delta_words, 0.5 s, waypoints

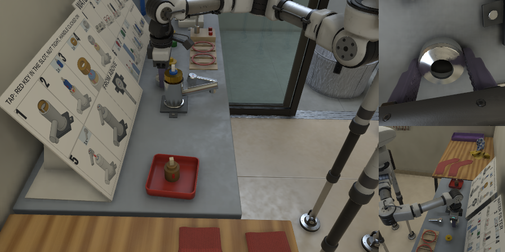R -79 557 875, 0 100 -1, -3 -1 -100, 56. Camera 575, 1 66 75, 100 -1 0

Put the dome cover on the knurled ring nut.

R right 7 up 96 near 22 tipaway 0 close 13
